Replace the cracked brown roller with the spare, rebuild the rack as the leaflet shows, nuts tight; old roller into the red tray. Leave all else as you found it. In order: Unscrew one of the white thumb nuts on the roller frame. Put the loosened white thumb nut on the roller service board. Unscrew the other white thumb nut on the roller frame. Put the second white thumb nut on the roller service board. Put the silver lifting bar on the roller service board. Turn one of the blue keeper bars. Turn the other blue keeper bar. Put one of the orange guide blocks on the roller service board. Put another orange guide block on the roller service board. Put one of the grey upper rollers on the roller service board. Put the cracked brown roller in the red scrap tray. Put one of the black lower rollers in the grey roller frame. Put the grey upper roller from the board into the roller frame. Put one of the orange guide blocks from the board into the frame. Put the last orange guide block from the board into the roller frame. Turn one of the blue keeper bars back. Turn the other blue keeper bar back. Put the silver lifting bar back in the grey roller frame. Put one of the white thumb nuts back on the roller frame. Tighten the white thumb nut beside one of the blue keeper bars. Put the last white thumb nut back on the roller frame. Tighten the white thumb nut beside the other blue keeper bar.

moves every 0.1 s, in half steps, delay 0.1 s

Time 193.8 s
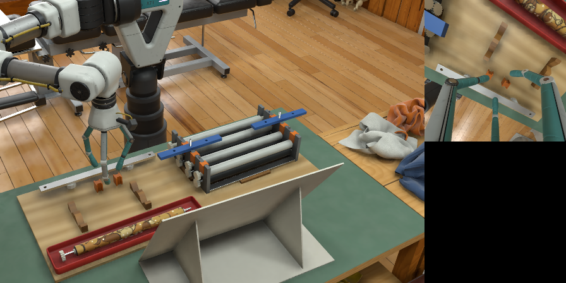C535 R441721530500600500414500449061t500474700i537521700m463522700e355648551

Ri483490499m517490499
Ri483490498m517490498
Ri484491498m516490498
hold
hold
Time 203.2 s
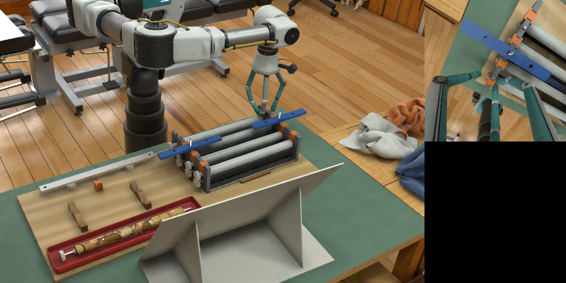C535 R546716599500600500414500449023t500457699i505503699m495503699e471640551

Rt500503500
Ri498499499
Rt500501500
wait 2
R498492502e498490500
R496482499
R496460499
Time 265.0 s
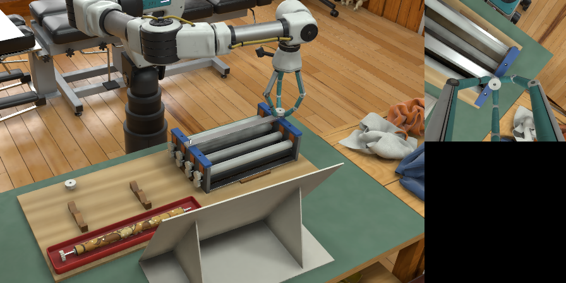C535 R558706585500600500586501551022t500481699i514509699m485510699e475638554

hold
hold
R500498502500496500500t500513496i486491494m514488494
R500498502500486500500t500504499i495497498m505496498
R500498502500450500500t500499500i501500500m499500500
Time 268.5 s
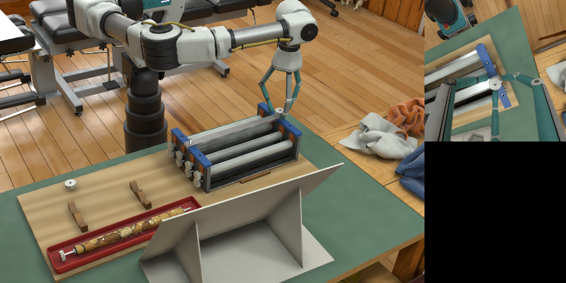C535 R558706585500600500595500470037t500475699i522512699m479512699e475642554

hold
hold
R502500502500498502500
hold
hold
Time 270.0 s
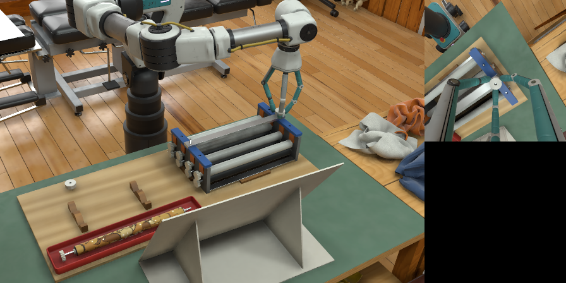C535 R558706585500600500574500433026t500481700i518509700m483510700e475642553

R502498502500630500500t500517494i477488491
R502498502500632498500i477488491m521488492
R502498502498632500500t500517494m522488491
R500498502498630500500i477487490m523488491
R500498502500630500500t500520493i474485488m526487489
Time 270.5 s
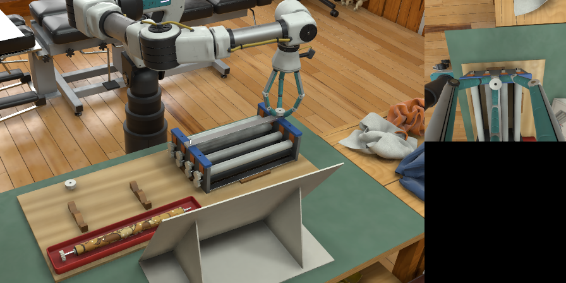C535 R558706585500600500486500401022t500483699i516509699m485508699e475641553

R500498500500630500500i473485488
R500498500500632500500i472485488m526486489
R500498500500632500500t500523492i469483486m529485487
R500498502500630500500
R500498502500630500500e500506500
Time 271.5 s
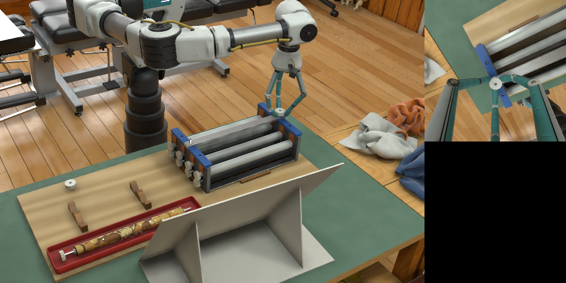C535 R558706585500600500413500550022t500483698i516508699m485509699e475641553

R498498502500632500500
R497498503500632500500
R497498503500630500500
R497498503500630500500
R499498504500630500500
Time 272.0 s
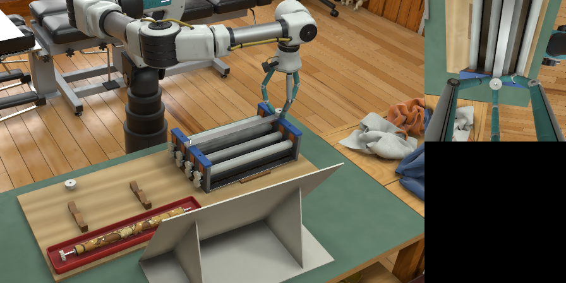C535 R558706585501600500503500600022t500483698i516508699m485509699e474640553

R499498504500630500500
R499498504500630500500
R499498504500624500500
R499496504500588500500
Ri468483485m529486487
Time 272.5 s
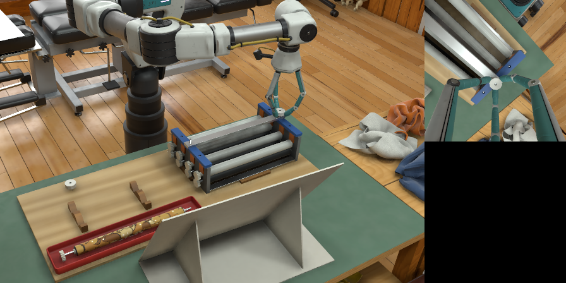C535 R558706585500600499583500556022t500483698i516508699m485509699e474638554

R499498504500514500500
hold
hold
R501496504500496500500t500517494i476487490m522489491
R501496504500486500500t500506498i492495497m508496497
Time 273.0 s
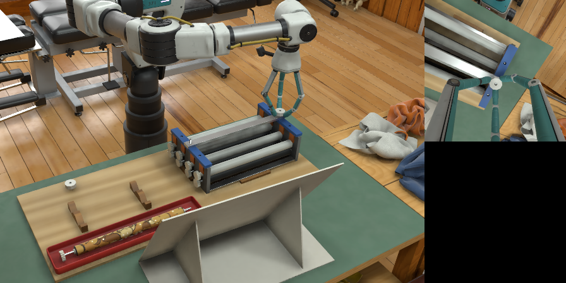C535 R558706585500600500589500546022t500483698i516509699m485509699e474638553

R501498504500450500500t500499500i501500500m499500500
R501498504500412500500t500499500i501500500m499501500
R501498504500382500500t500499500i502500500m500502500
R501498504500372500500t500498500i502501500m500502500
R500498502500370500500t500497500i504502500m499503500
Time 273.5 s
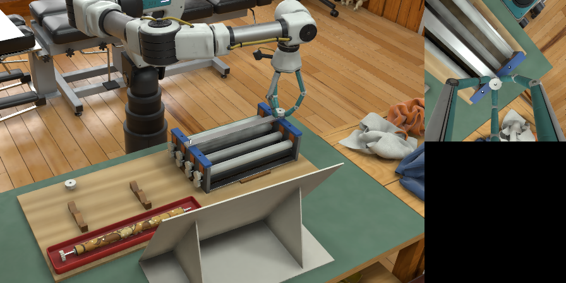C535 R558706585500600500554500584027t500480699i518510699m482510699e474639553

R500498502498370500500t500497500
R500498502498370500500i502501500
R502498502498370500500m498501500
R502498502500370502500t500499500
R502500502500370502500i500501500m498500500
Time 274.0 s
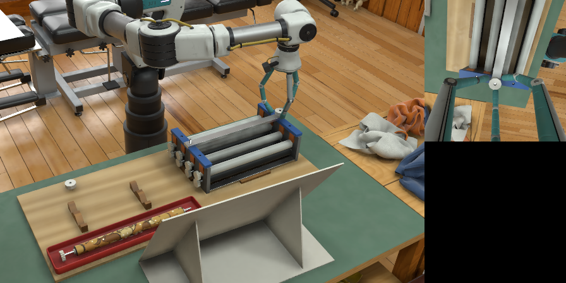C535 R558706585501600500461500592034t500477699i521512699m480512699e475640553

R500500502500370500500t500499501
R499498504500370500500t500499501
R500498502500370500500
R502498502498368500500
R502498502500368500500
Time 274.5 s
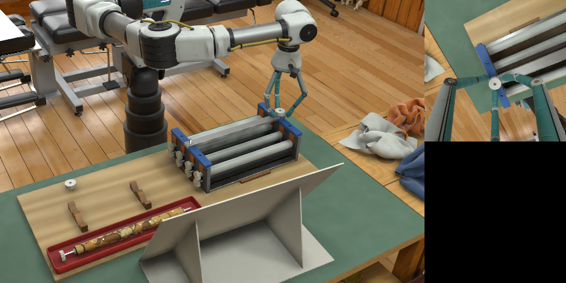C535 R558706585500600500402500519036t500475700i521513699m479512699e475641554

R500498502500370500500
R500498502500370500500
R500498502500370500500
R501498504500370500500
R501498504500370500500
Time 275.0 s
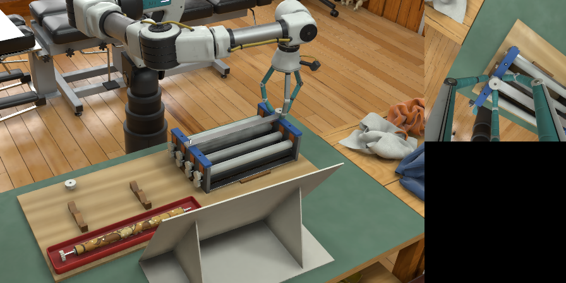C535 R558706585500600500430500429036t500475700i521513699m479512699e475641553

R501498504500370500500
R500498502500370500500
R500498502500370500500
R500500502500370500500
R502500502500368500500
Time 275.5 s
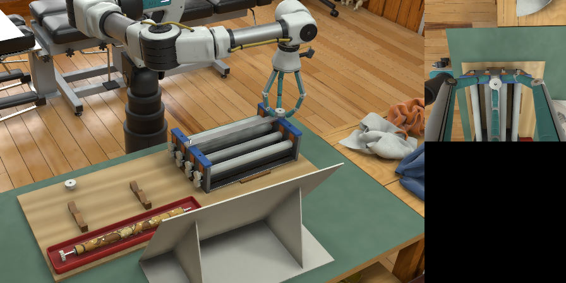C535 R558706585500600500509500400036t500475700i521513699m479512699e475642553

R502498502500368500500
R502498502500370500500
R500498502498370500500
R499498504498370500500
R499498504500376500500
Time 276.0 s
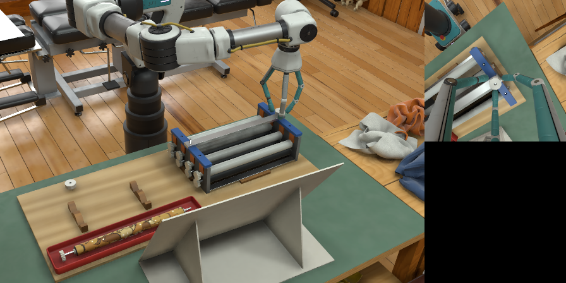C535 R558706585500600500592500461036t500475700i521513699m479512699e475642553

R501498504500412502500
hold
hold
R500498502
hold
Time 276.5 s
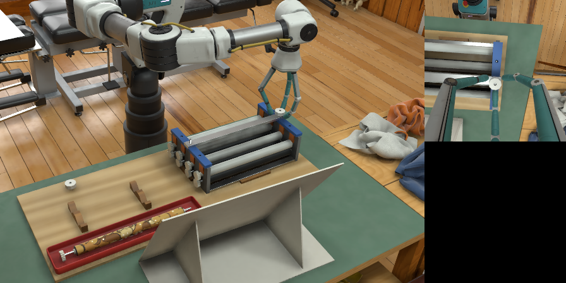C535 R558706585500600500600500509036t500475700i521513699m479512699e475642554

hold
hold
R502500502500504500500t500506500i496497500m504498500
R502500502500512498500
R502500502500548498500t500506500i496497500m504498500
R502498502500588500500t500506500i496498500m504498500
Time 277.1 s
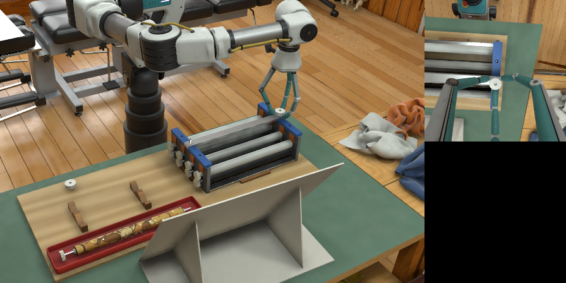C535 R558706585500600500600500506029t500480700i518510699m481511699e475642553

R502498502500618500500t500501499i495498500m504497500
R501498504500628500500t500500499i499500500m504497500
R501500504500630500500t500508498i493497498m506496498
R502498502500630500500t500519495i482491493m518491493
R502498502500630500500t500526491i472485488m527485488
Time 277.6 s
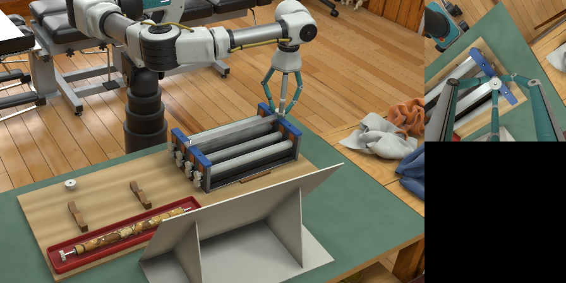C535 R558706585500600500568500426024t500482700i517509700m484509700e475642553

R502498502500630500500t500521493i476486490m523487490
R502498500500632500500t500523491i473484488m526485488
R502498500500632500500t500525490i470482486m529484486
R502498500498632500500t500526490i469481485m530483486
R502498500498630500500
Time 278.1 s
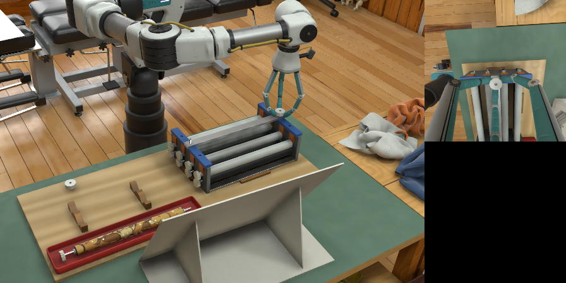C535 R558707585500600501477500403022t500484699i516509699m485509699e475641554

R502498500498630500500
R500498498500630500500
R500498498500632500500
R500498500500632500500
R500498500500632500500
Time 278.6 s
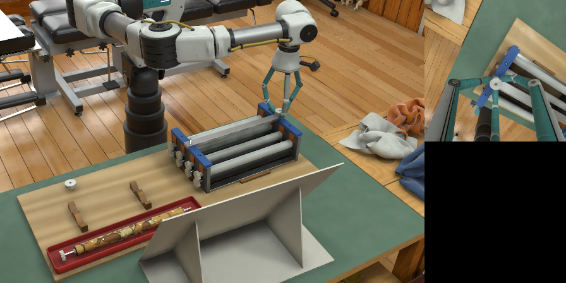C535 R558707585500600500406500465022t500484699i516509699m485509699e475641554

R498498500500630500500e502506500
R498498500500630500500
R498498502500630500500
R498498502500632500500
R498498502500632500500
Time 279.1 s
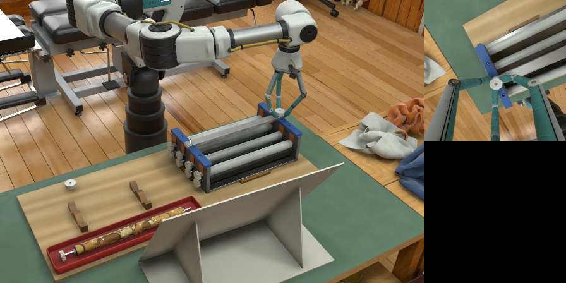C535 R558707585501600500413500550022t500484699i516509699m485509699e475641553

R498498502500630502500
R497498503500630502500
R497498503500630500500
R497498503500630500500
R499498504500630500500
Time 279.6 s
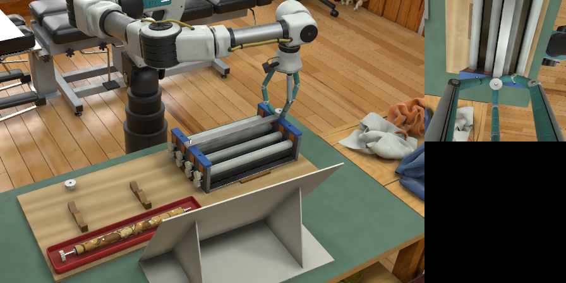C535 R558707585500600500503500600022t500484699i516509699m485509699e474640553

R499498506500630500500t500524491m531484486
R499498506500630500500
R499498506500624500500
R501498506500588500500
R501498506500546500500
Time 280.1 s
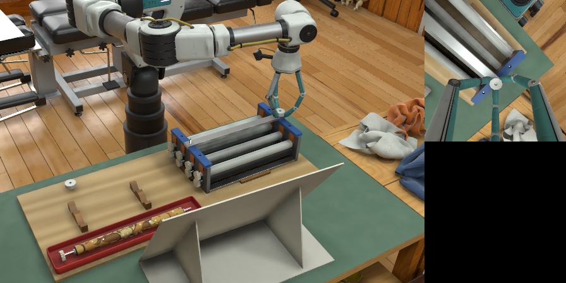C535 R558707585500600500578500562022t500484699i517509699m486509699e474639553

hold
hold
hold
R501498504500500500500
hold
hold
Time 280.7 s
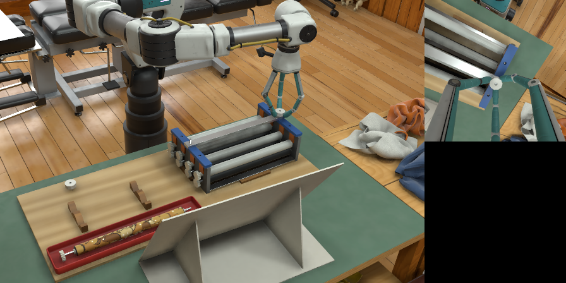C535 R558707585500600500589500545022t500484699i517509699m486509699e474639553

hold
R501498504500494500500t500521493i473484488m526485488
R503498507500484500500t500509497i488493496m511494496
R503498507500448500500t500499500i501500500m500501500
R503498507500410500500t500499500i501500500m499501500
R501498504500380500500t500499500i502501500m500502500
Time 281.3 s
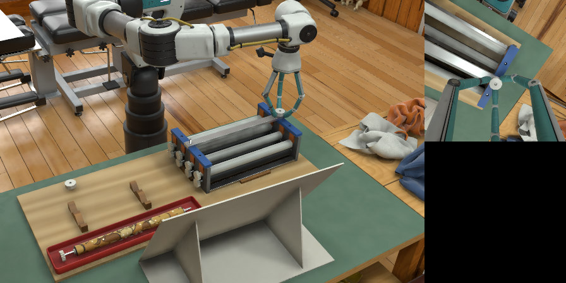C535 R558707585500600500581500559025t500481699i517509700m483509699e475639554

R501498504500370500500t500499500i502501500m500502500
R502498502500368500500t500497500i504502500m498503500
R502498502498370500500t500495500m496503500
R500498502498370500500t500494500i502502500m496502500
R500498502500370500500t500497500
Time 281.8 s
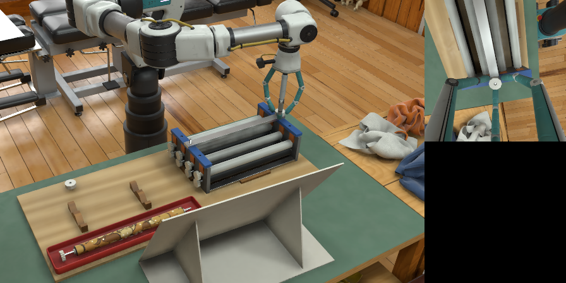C535 R558707585500600500499500600035t500476700i521512700m480513700e475640554

R500498502500370500500
R500500502500370500500t500501500
R500500502498370500500
R499498504498368500500
R502498502500368500500
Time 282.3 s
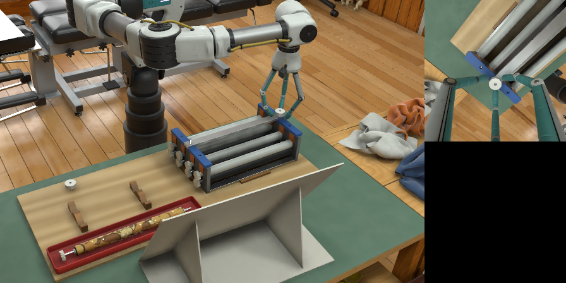C535 R558707585500600500417500555037t500475700i522513700m479513700e475641553

R502498502500370500500
R502498502500370500500
R500498502500370500500
R500498502500370500500
R500498502500370500500
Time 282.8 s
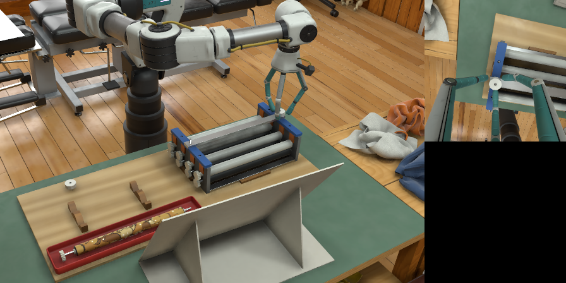C535 R558707585500600500408500461037t500475700i522513700m479513700e475641553

R502498502500370500500
R501498504498370500500
R501498504498370500500
R499498504500368500500
R500498502500368500500
